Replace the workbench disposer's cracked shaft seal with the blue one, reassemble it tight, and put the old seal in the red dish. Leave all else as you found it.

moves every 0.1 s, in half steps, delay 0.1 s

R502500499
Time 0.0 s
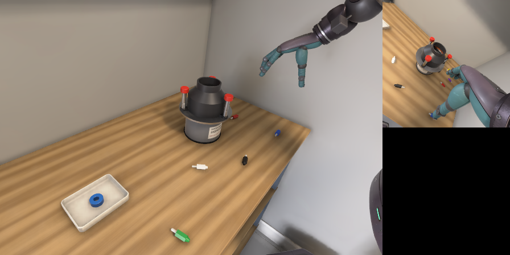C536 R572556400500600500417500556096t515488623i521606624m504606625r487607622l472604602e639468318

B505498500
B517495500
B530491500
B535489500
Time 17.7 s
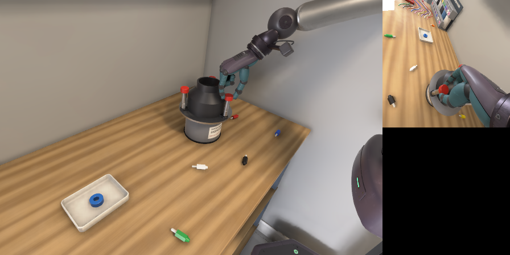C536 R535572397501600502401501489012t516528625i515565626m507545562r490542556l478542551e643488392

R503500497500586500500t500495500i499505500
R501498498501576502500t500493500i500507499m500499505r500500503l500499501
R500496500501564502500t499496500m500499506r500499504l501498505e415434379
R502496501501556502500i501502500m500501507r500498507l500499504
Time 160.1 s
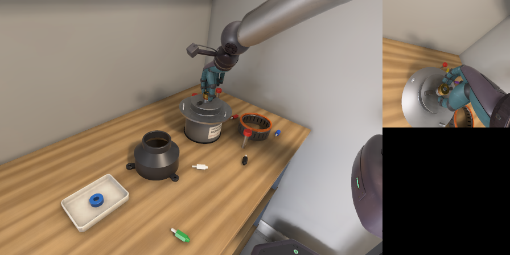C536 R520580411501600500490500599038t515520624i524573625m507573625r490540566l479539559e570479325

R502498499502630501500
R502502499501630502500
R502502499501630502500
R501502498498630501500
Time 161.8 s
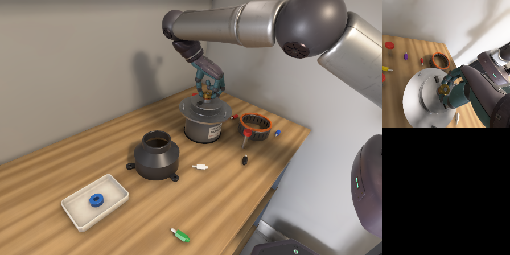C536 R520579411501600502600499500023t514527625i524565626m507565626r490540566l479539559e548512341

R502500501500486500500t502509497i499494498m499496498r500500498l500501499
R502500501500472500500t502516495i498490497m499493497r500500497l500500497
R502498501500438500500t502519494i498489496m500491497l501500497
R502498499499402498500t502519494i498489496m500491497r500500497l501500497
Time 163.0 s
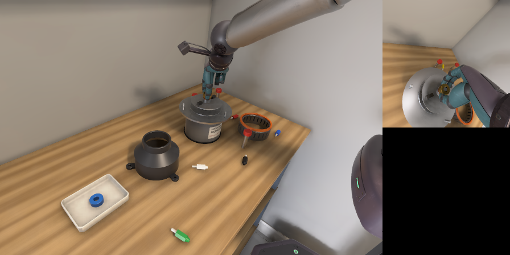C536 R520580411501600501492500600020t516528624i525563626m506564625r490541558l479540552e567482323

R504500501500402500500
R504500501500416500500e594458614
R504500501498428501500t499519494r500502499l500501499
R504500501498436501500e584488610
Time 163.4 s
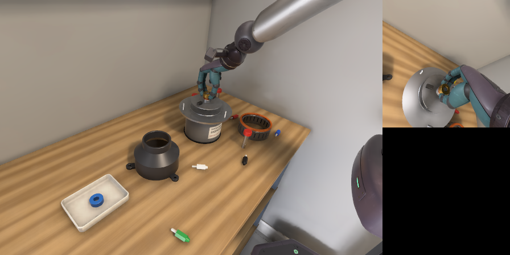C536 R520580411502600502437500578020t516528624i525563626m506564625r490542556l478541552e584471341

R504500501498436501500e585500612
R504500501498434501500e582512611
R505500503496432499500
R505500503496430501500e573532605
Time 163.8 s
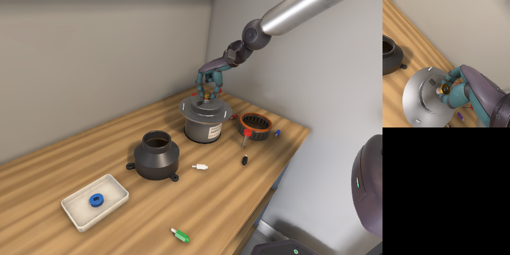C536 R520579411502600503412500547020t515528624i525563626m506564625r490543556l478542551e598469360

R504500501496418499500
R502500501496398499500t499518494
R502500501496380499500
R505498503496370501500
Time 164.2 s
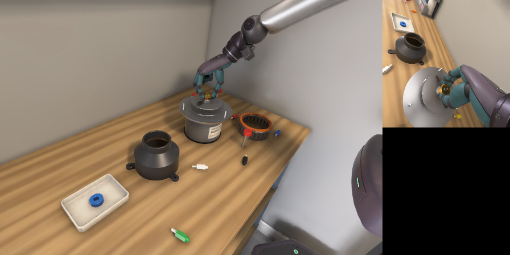C536 R520579411502600503400502494020t515528624i524563626m506564625r490543556l478542551e610476378

R505498503496368499500
R503500503496370499500
R503500503497370497500
R503500503497370497500
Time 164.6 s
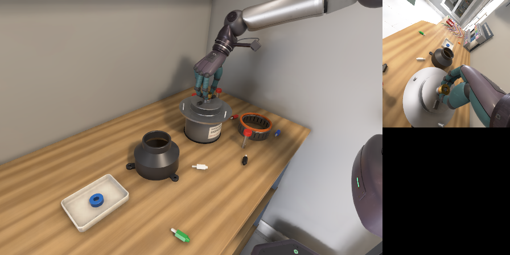C536 R520579411500600503436502423020t515528624i525563626m506563625r490543556l478542551e610494396

R503500503497370497500
R503500503497370497500
R502500501497398497500
R502500501499442496500
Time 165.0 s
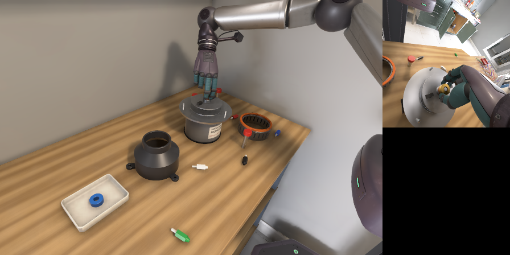C536 R520579411499600502511502401020t515528624i525563626m506564625r490543556l478542551e593509399

hold
Rt498518495i497489496m501492497
R502500501499500498500
hold
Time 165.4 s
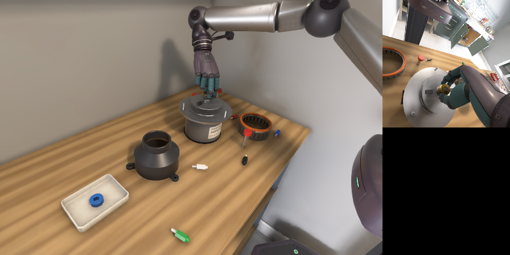C536 R520579411500600501527501404020t515528624i524563626m506564625r490543556l478542551e586513397

hold
Rt498517495
R502500501500506500500t499508498i499495499m500496499
R502500501500518500500t500499500i500501500m500501500
R502500501500556500500t500498500i500502500m500502500
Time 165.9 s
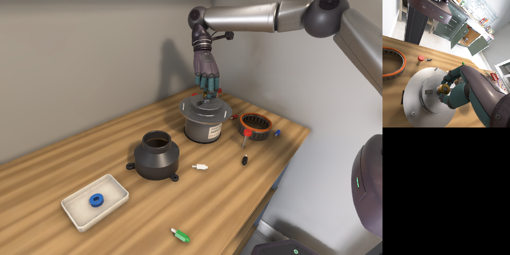C536 R520579411501600501526501403021t515528624i525564626m506565625r490543556l478542551e585513397

R502500501501596502500t500496500i500504500m500504500
R506498500501624502500t500493500i499508499m500507500r500498502l500499502
R508494500501634502500i499508499r500499504l500499503
R506496500499636502500t500497500i499505499r500498507l501498506
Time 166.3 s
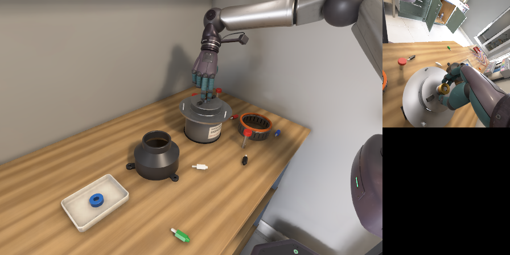C536 R520580411501600502470502405033t515522624i524570625m506570625r490542557l478541552e597506399

R504496501499636502500i500501500l500499504
R502498499499636504500r500500504
R504498499501634502500r500500502l500500502
R504498499501632502500r500500502
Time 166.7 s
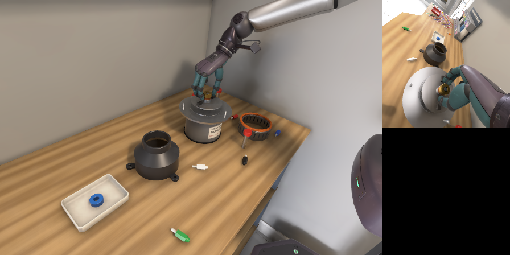C536 R520580411501600502410502457037t515521624i524573625m506573625r490541563l478540556e612489393

R504498501501628502500r500499503
R504498501503612503500r500500502l501500501
R502496501503592503500r500499501
R502494501503576503500l500500501e427468395
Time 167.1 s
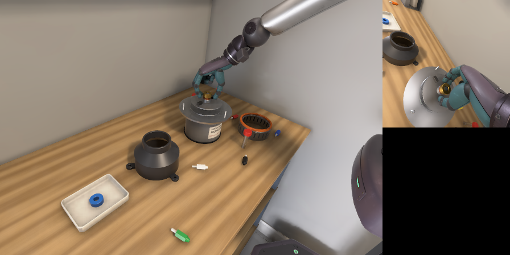C536 R520580411502600501404501529037t515521624i524573625m506573625r490541566l478540558e607474373

R502494501501570502500l500499501
R502496501501566502500e419492393
R501494502501566502500e413502388
R502496501502566501500e416514392
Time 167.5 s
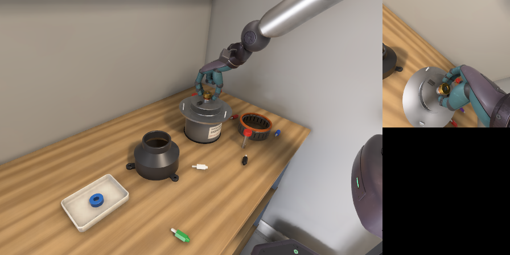C536 R520580411501600501425500566037t515521624i524573625m506573625r490540566l478539559e594469354

R502496501502568499500e420522397
R502496501502578499500
R501496502502592499500e408552394
R501496502502606501500
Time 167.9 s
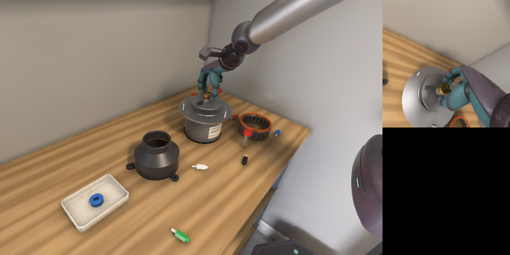C536 R521580411501600500460500592037t515521624i524573625m506573625r490540566l478539559e580472336

R501496502504620501500
R501496502504628501500
R500496500502634501500
R502498499502634501500
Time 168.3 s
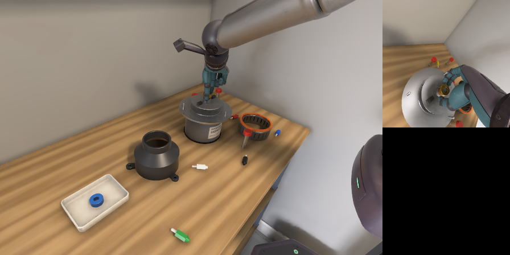C536 R520579412501600501531499595037t515521624i524573625m506573625r490540566l478539559e564486321

R504500499501634502500
R503502497501634502500
R503502497499634502500
R503500497498618501500
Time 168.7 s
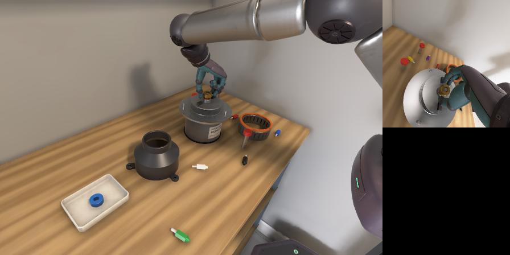C536 R520579411500600503591499542037t515521624i524573625m506573625r490540566l478539559e551502328

R504500499498576499500
hold
hold
hold
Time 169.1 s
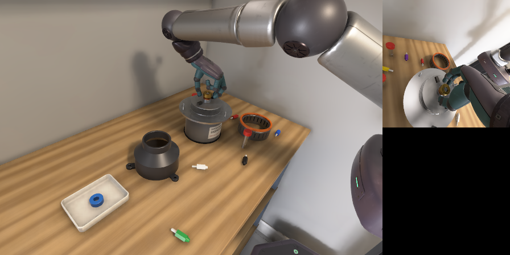C536 R520579411501600502600499500037t515521624i524573625m506573625r490540566l478539559e548511341

hold
Rt500509500i500491500m500491500
R504498501500498500500t500511500i500489500m500489500
R504498499t500511500i500489500m500489500
R504498499500494500500t501500500i499502500m500502500
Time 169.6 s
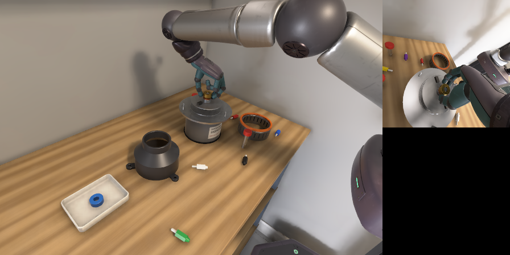C536 R520579411501600502600499500025t515526624i524567625m506566625r490540566l478539559e548512342

R504500499498486501500t501508497i499501499m500500498r500501498l501500499
R504500499498472501500t502515495i498497498m499496497r500500497l501500497
R504498501500438500500t501518494i499493498m499493497
R504496501500402500500t501518495i499491498m500492498r500500497
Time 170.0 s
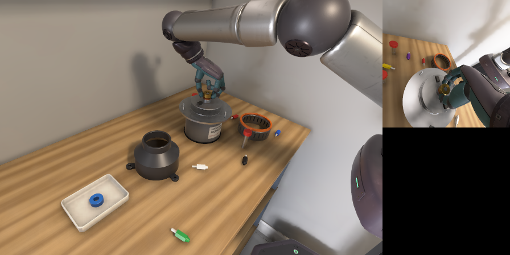C536 R520580411501600501600499508023t516527624i523566625m506565624r490540564l479539558e548510340

R504496501499378498500r500500497l501501498
R504496501499370498500l501501498
R504496501499370498500r500500497l500501498
R502496501499370498500t501518495l500500498
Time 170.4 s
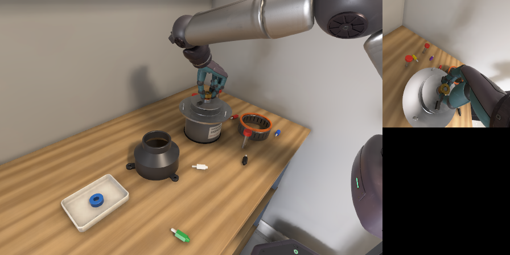C536 R520580411501600501573499568021t516528624i523565625m506564625r490540561l479540555e554498325

R502496501499370498500
R502496501500370500500t500519495r500501498l500501498
R504498501500380500500
R504498501500390500500
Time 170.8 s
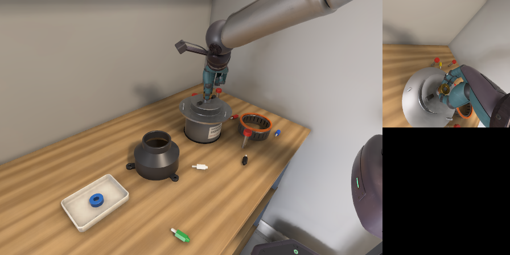C536 R520580411502600500501500600021t516528624i523565625m506564625r490540559l479540553e567482323

R502498499500404500500t499518494r499501498l500501499
R502498499498418501500e591460613
R502498501498428501500
R502498501498434501500t500517495m499492497r500502499l500500499e584488610
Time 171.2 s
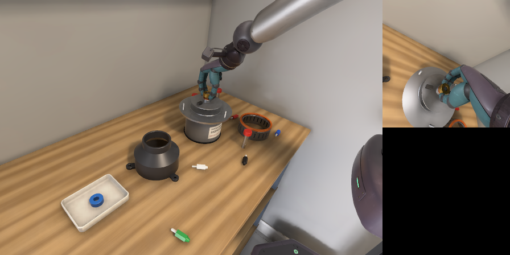C536 R520579411502600501442500582021t516529624i523566625m507564625r490541557l478542552e584470341

R502498501498436501500
R502498501498434501500e584510610
R502498501496432501500e582522609
R502498501496430501500
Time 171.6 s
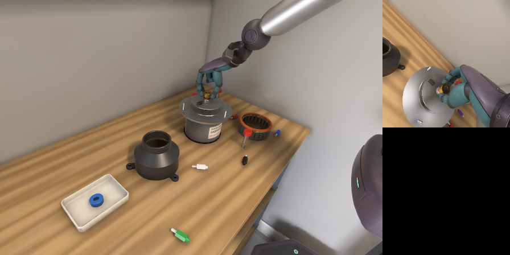C536 R520579411502600502414501552021t515529624i523566625m506564625r490543556l478542551e599469360

R502498499496416501500e572548610
R502496499496396501500
R502496499496380501500
R502496499496372499500
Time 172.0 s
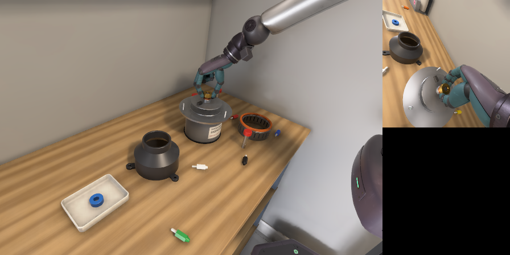C536 R520579411502600503400502503021t515529624i523565625m506564625r490543556l478542551e611477379

R502496499498370499500
R502496499498370499500
R502496499498370499500
R502496499498370499500
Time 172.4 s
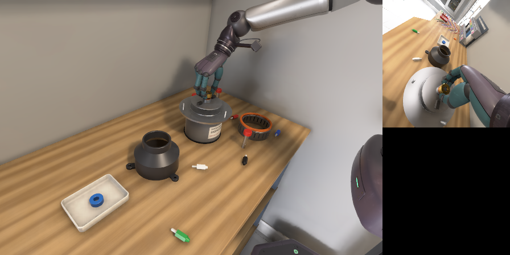C536 R520579411501600502428502430021t515528624i523565625m506564625r490543556l478542551e610494396

R504496499499370496500
R503496497499370496500
R503496497499398496500
R503496497499442496500
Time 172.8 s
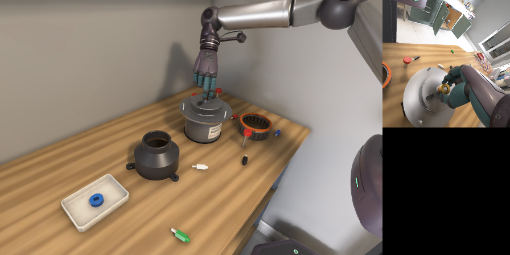C536 R520579411500600502501502400021t515529624i523566625m506564625r490543556l478542551e593509399

R503496497499478498500
hold
hold
Rt501516495m500493497
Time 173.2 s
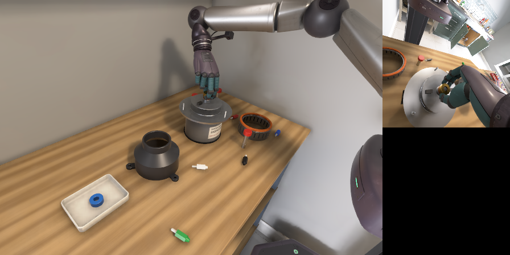C536 R520579411501600501527501404021t515529624i523565625m506564625r490543556l478542551e586513397

R504496499500506500500t500508498i500496499m500497499
R504496499500520500500t500499500i500501500m500501500
R504496499502556501500t500498500i500503500m500502500
R504498499502596501500t500496500i500505500m500504500
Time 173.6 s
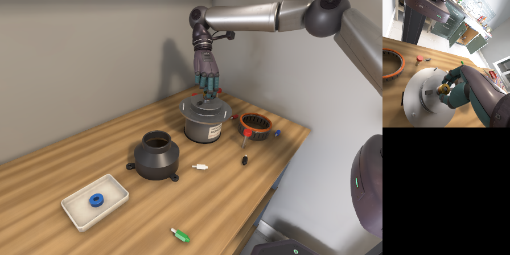C536 R520579411501600501520501402024t514527624i524566625m505565625r490543556l478542551e587513397

R504498499501622502500t501494500i500507500m500507500r500498502l500499502
R504498499501632502500t501494500i500505500m500507500r500499504l500499503
R501496498501634504500t501496500m501504500r500498507l501498506
R501496498501636504500r500499506l500500504
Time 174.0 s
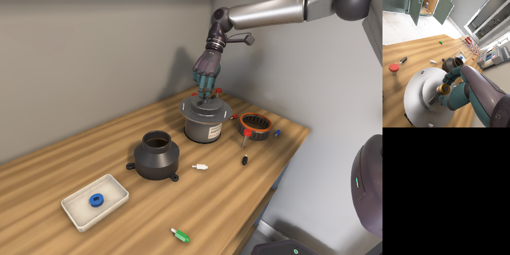C536 R520579411502600502451503413037t515521624i523573625m506572625r490542558l478541553e602502399

R501498498501636504500r500500504l500500502
R502500499501636504500r500500502l500500502
R502500499501634504500r500500502
R504500499503630503500
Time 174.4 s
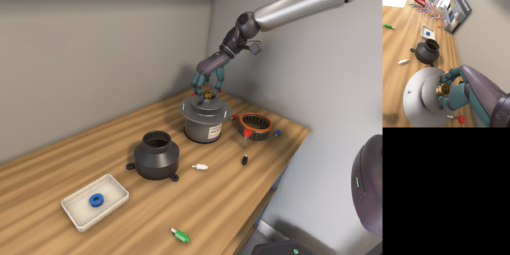C536 R520579411502600501403502477038t515520624i523573625m506573625r490541564l478540557e614485389

R504498499503610503500t500501500r500500502l501500501
R502494499503590503500r500499501l501500501
R502494501503576503500e427466395
R502496501502570501500l500499501
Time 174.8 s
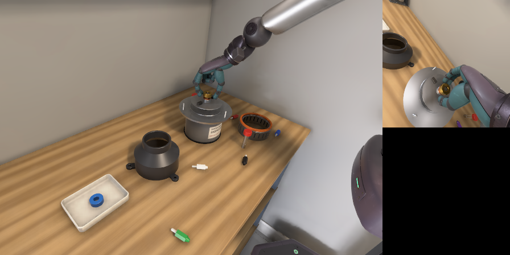C536 R520579411502600501408501540037t515521624i523573625m506573625r490540566l479540558e604471368

R504496501502568501500e421490392
R502494499502566501500
R502494501502566501500e421512392
R502494499502568501500e423520400
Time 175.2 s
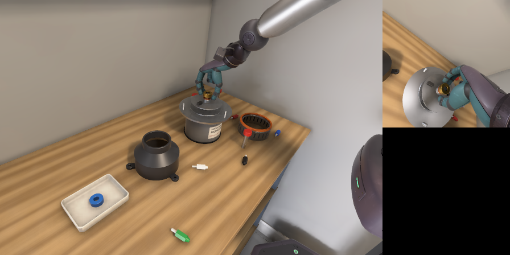C536 R520579411502600501432501573037t515521624i523573625m506573625r490540566l478539559e591469349

R502496501502578501500
R502496501503592503500e411550397
R501496502505606503500
R501494502504618501500
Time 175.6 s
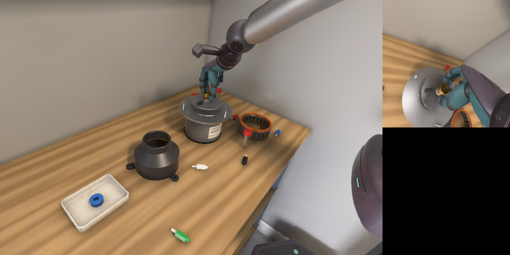C536 R520579411501600500475500597037t515521624i523573625m506573625r490540566l478539559e577474331

R500494500504628501500
R502496499502632501500
R502498499502634501500
R504500501501634502500
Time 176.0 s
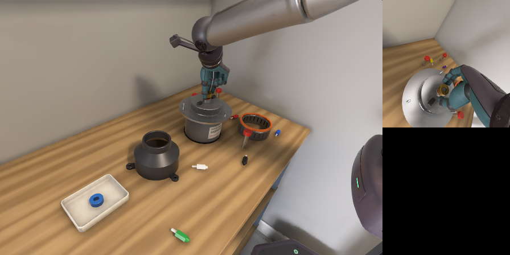C536 R520578411501600501550498586037t515521624i523573625m506573625r490540566l478539559e561489321

R504500501501634502500
R504502499501634502500
R504500499501616502500
R504500501500574500500
